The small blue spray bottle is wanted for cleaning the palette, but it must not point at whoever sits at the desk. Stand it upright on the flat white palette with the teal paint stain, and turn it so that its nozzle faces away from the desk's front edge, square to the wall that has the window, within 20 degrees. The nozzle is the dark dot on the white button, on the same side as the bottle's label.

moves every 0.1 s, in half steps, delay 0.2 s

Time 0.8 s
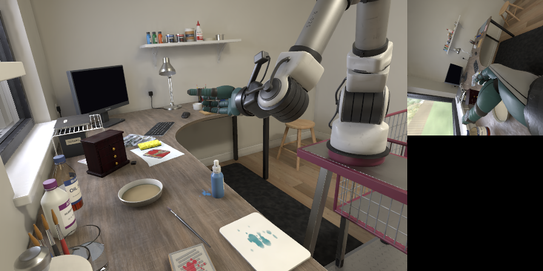C519 R496529408409498541534549580090t515495624i521600625m504600625r488600622e590452396

R493538508424536515500
R493536508426538516500
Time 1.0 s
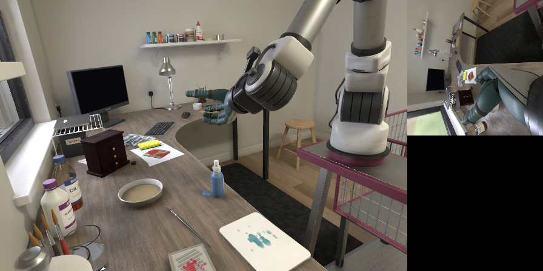C519 R495534409415505552540572558090t515495624i521600625m504599625r488600622e589451399

R492536509426542519500
R492536509428544520500
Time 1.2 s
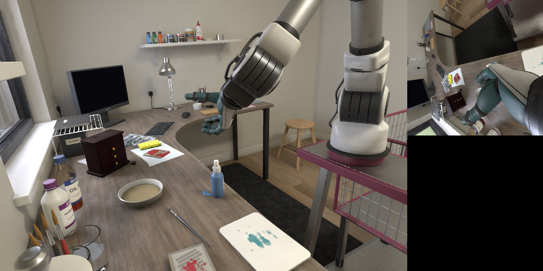C519 R495538410420513559541584537090t515494624i521600625m504599625r488600622e588450401

R492536509428546520500
R493536508433548519500
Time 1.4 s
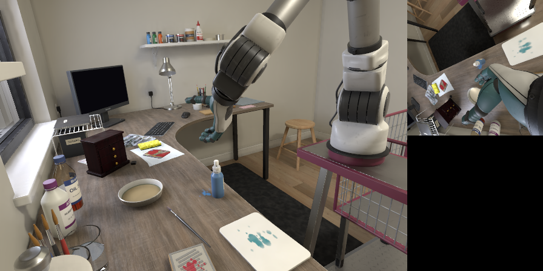C519 R494543411429525566537593505090t515494624i521600625m504599625r488600622e587449405

R492534511436550520500
R492534511439552523500
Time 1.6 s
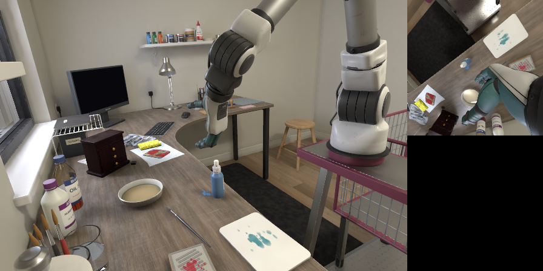C519 R493548412439538570528593474090t515494624i521600625m504599625r488600622e587448409

R494534510440554524500
R495534512440558524500
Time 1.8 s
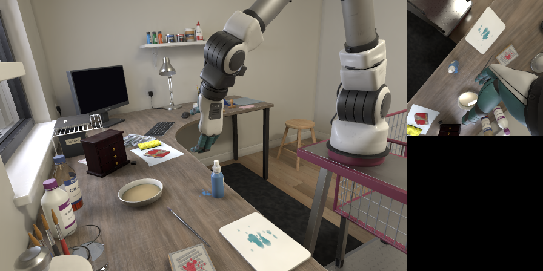C519 R492552413450550571513585449090t515494624i521600625m504599625r488600622e586448412

R496532514443558525500
R498530513446560526500
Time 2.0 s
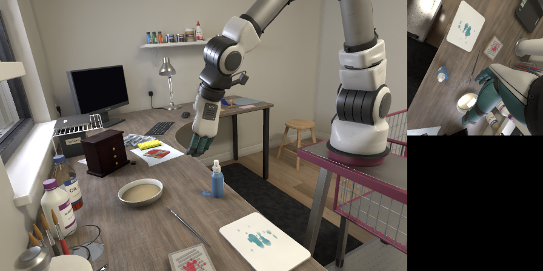C519 R492557414459561568491571430090t515494624i521600625m504599625r488600622e586447415

R501528511446562526500
R504526511447564528500
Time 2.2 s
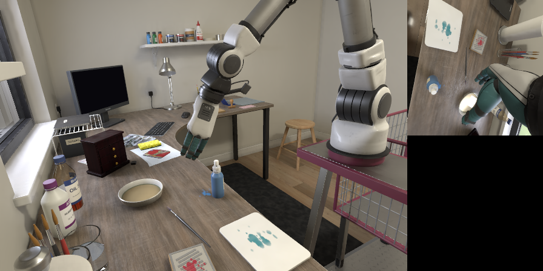C519 R491562416470574560462549421090t515494624i521600625m504599625r488600622e586446419

R506522510452564529500
R509520511454566528500
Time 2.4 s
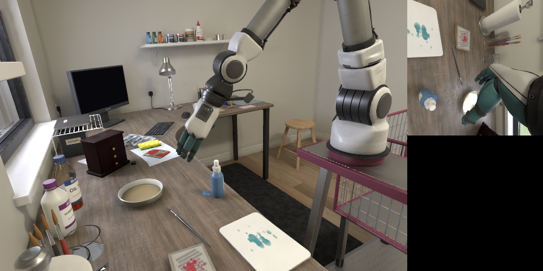C519 R491564416474581553445533423090t515494624i521600625m504599625r488600622e586446420

R513516511456566527500e495502496
R517512513457568529500
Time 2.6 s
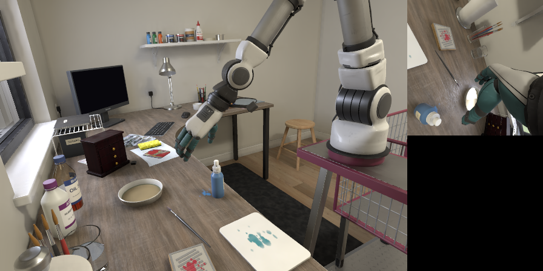C519 R492567417477587544424512436090t515494624i521600625m504599625r488600622e586446420

R520510514458570528500
R524506510462570526500
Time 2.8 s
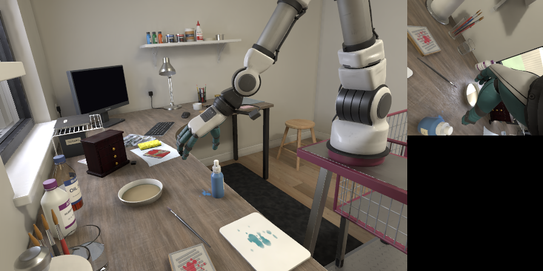C519 R493570419478592532407490464090t515494624i521600625m504599625r488600622e586446419

R526504510462572526500
R532504512464572525500
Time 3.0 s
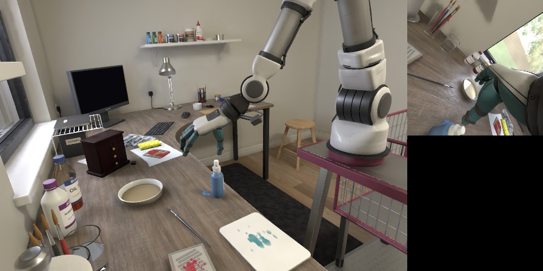C519 R496571420476594524403477493090t515494624i521600625m504599625r488600622e585447417

R535504513464572525500
R540502510464574525500
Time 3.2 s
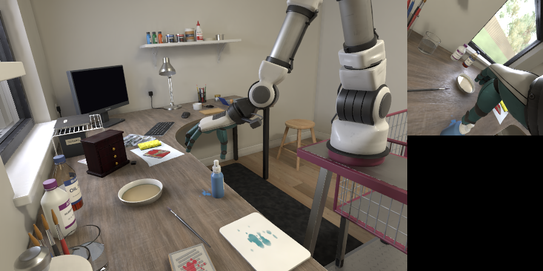C519 R499572421472595517408469523090t515494624i521600625m504599625r488600622e585448414

R544502509465576524500
R546500508468574525500
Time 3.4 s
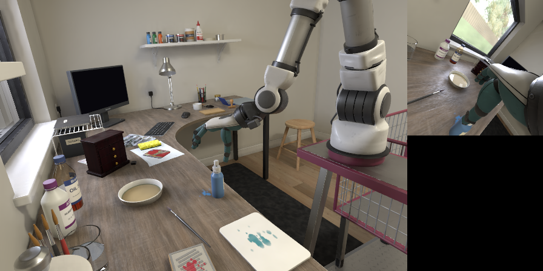C519 R501572422468594513418466545090t515494624i521600625m504599625r487600622e585448412

R550502506467574528500
R552502507467574528500
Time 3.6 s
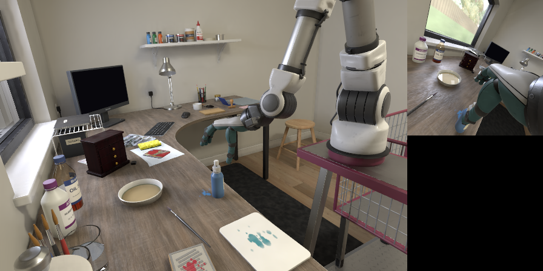C519 R506572423463592511437467570090t515494624i521600625m504599625r487600622e585449409

R551504506469574527500
R550506504469574527500
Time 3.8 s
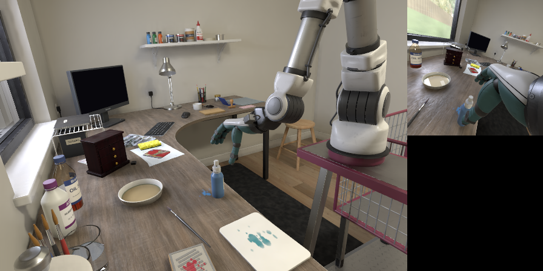C519 R513573425454588512471473592090t515494624i521600625m504599625r487600622e586450405

R549506505473570525500
R542504501475560521500
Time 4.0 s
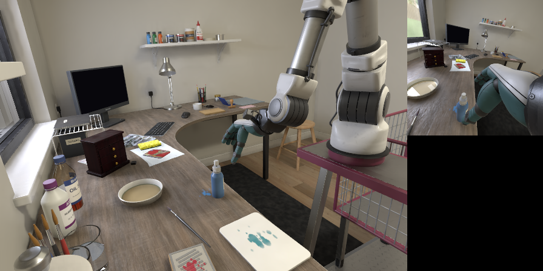C519 R517573425450586514493480598090t515494624i521600625m504599625r487600622e586450404

R533504497482548517500
R521502497488532511500
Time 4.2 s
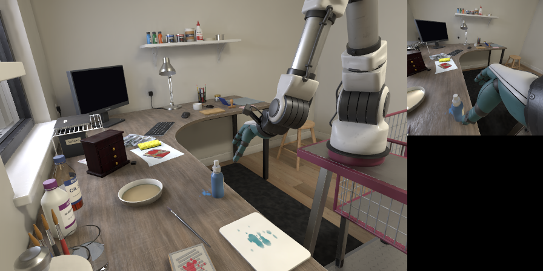C519 R522574427446582520521490597090t515494624i521600625m504599625r487600622e585451403

R511500499494516506500
R504498500497506502500
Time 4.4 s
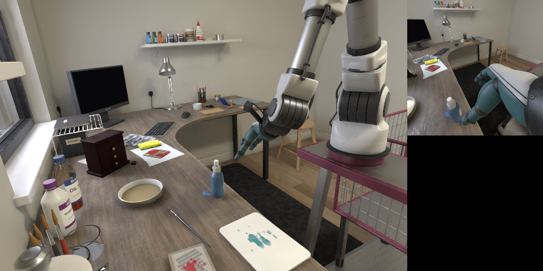C519 R525575426445580524536497593090t515494624i521600625m504599625r487600622e585451403

hold
hold
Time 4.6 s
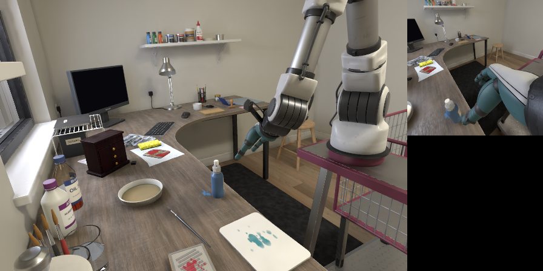C519 R526575427445580525541500591090t515494624i521600625m504599625r488600622e585451403

hold
hold
R503496498
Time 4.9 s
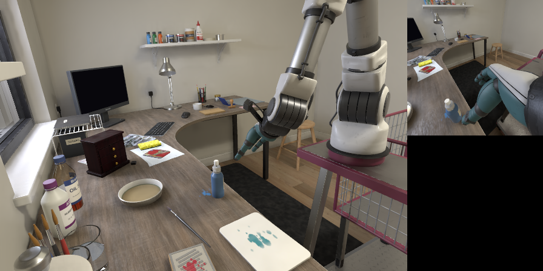C519 R526575426445580524541500591090t515494624i521600625m504599625r488600622e585451403

R503494498
hold
hold
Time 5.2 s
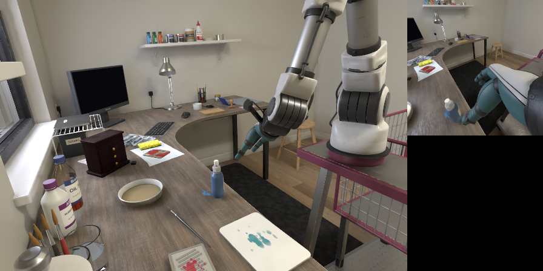C519 R526575426445580524541500591090t515494624i521600625m504599625r488600622e585451403

R502498499t500501500i500499500m500499500r500499500
R497500490t500513500i500488500m500488500r500488500
R487506485
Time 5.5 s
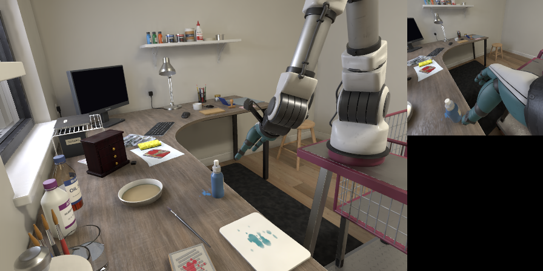C519 R526574426445580524541500591090t515494624i521600625m504599625r488600622e586450403

R471528493t500511500i500489500m500489500r500489500
R458552507t500506500i500498500m500498500r500495500
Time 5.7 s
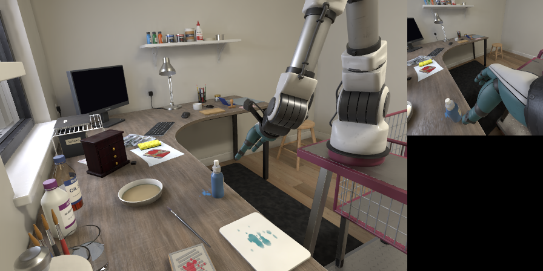C519 R526575425445580524541500591084t515498624i521596626m504597625r488597622e585451403

R453566518t501519499i500490500m500494499
R454566521t500505500i500497500m500498500
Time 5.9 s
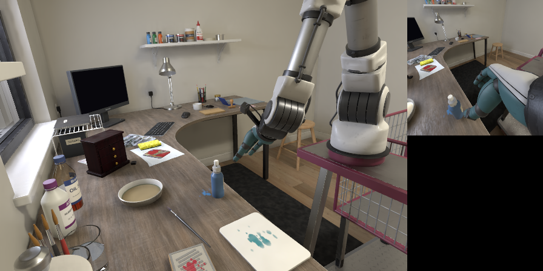C519 R522577424445580524541500591066t515507624i521588625m504588625r488588622e582453400

R458560519t500496500i500499500
R463554516500500500500t499490500
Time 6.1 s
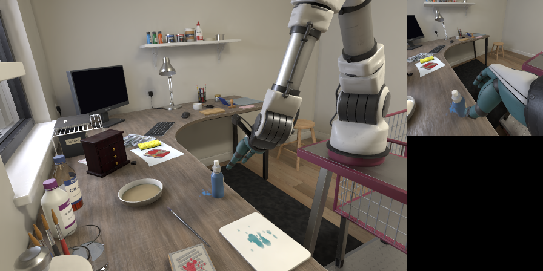C519 R516587427445580525541500591052t516517624i521583626m504585625r488586622e570462393

R469544515i500502500
R476532511
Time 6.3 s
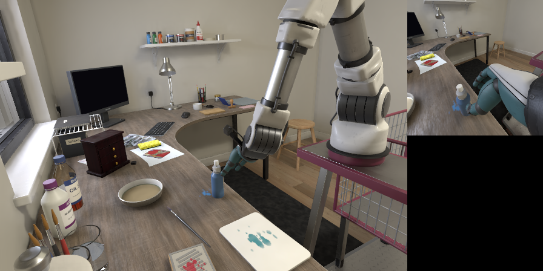C519 R512592429445580525541500591054t515515624i521583626m504585625r488586622e567465391

R485520506
R491512505
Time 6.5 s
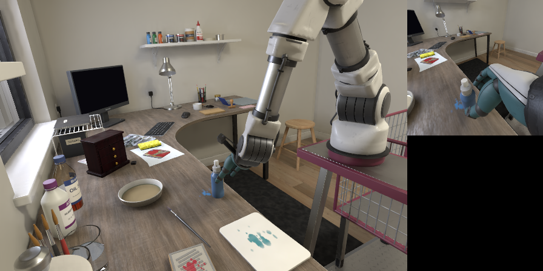C519 R508598430445580525541500591060t515509624i521584626m504585625r488586622e562470389

hold
hold
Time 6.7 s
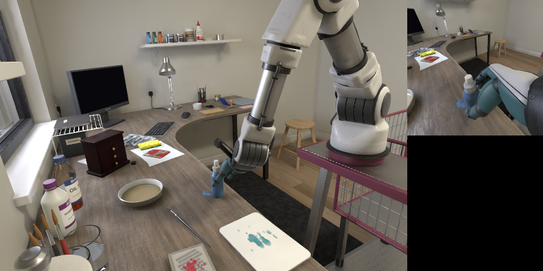C519 R506601431445580525541500591061t515509624i521585626m504585625r488586622e558473388

hold
R502498499
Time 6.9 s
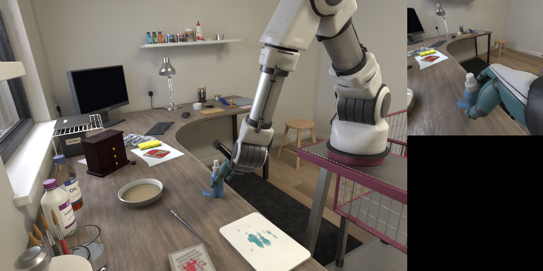C519 R505601432445580525541500591061t515509624i521585626m504585625r488586622e558473388

Rt500506500i500496500m500495500r500495500
hold
R503498501i500496500m500495500r500495500
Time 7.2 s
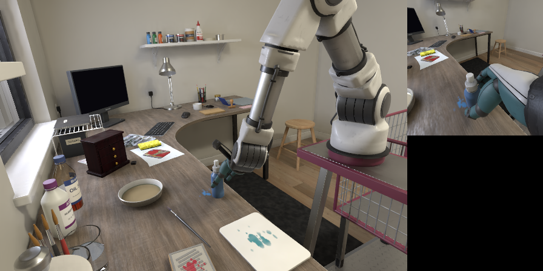C519 R505601432445580525541500591061t515509624i521585626m504585625r488586622e558473388

Rt500504500i500495500m500495500r500495500
Rt500504500i500495500m500495500r500495500
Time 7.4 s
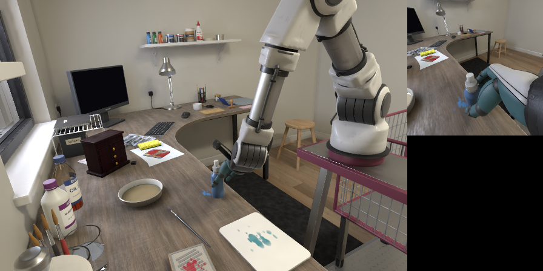C519 R505601432445580525541500591052t515514624i521581626m504580625r488581622e558473388

Rt500504500i500495500m500495500r500495500
Rt500504500i500494500m500495500r500495500
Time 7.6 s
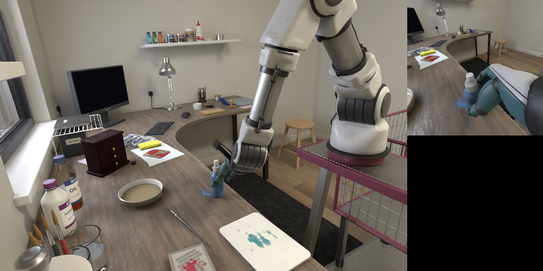C519 R505602432445580525541500591048t515515624i521579626m504578625r488579622e558473388

Rt500504500i500494500m500495500r500495500
Rt500504500i500494500m500495500r500495500
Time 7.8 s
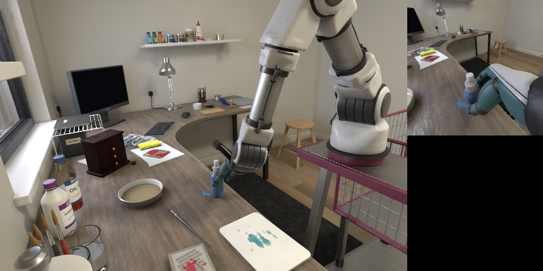C519 R505602432445580525541500591043t515517624i521576626m504575625r488576622e558473388

Rt500499500i500499500m500495500r500495500
Rt500503499i500497499m500499499r500494500
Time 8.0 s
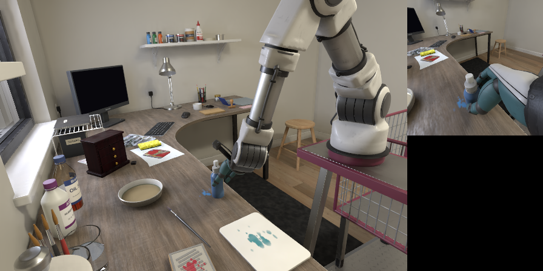C519 R505602432445580525541500591038t515519624i521573626m504572625r488573622e558473388

Rt501510498i500494498m500499499
R500496500t501518497i500491498m500498499
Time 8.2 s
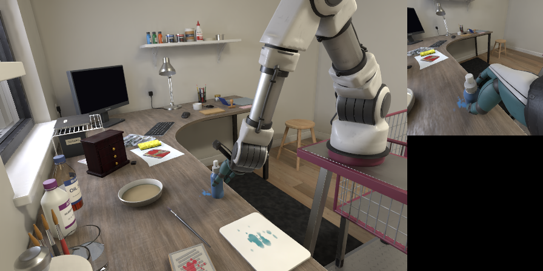C519 R505602432445580525541500591038t515518624i521572626m504570626r488569622e558473388

R495490496t501518497i500490498m500496499
R488484491500498500500m500495499r500499500
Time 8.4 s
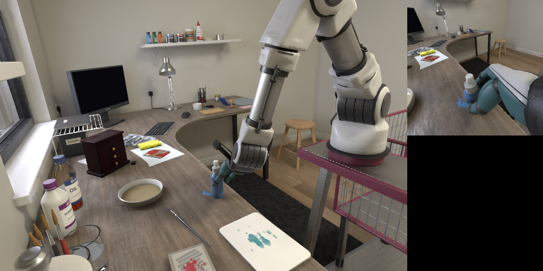C519 R505602432445580525541500591036t515520624i521571625m504571625r488566622e558473388

R480476481500488500500i499488497m500494498
R475468473500474500500
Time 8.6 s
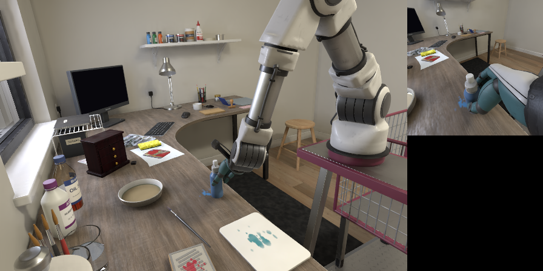C519 R504600431445580524540500591035t515521624i521572625m504571625r488566622e558473389

R477466463501460502500
R481470458501452502500
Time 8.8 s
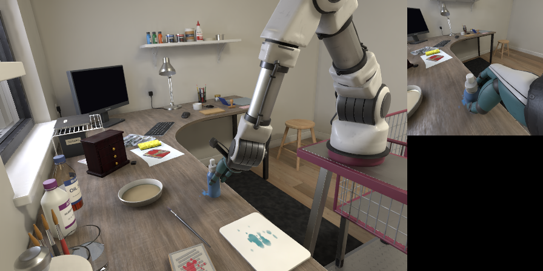C519 R501597428443580519532500595035t515521624i521571625m504571625r488565622e561470389

R486472455500450500500
R490476458500448500500
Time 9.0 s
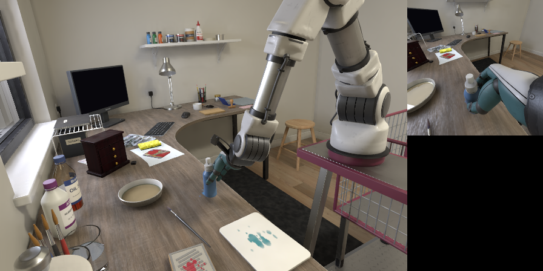C519 R498594423440580509514500599035t515521624i521571625m504571625r488565622e565468389

R495480459500448500500
R498482460500446500500
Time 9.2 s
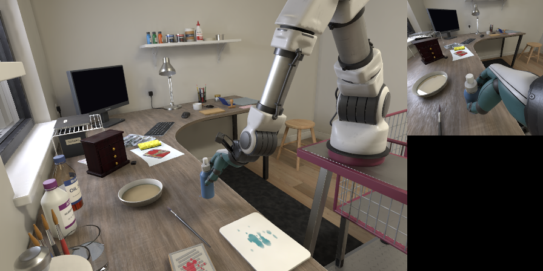C519 R497592417440580497495500600035t515521624i521571625m504571625r488565622e568465389

R501486461500446500500
R503488461498448501500
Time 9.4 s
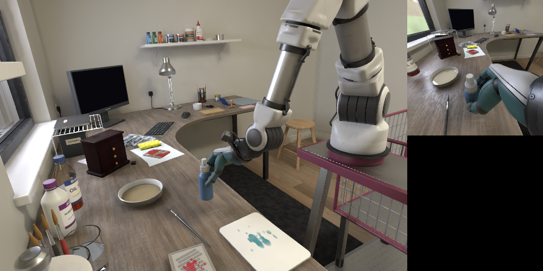C519 R496591414442580488480500598035t515521624i521571625m504571625r488565622e570464390

R505488465498448501500
R507488464500446500500
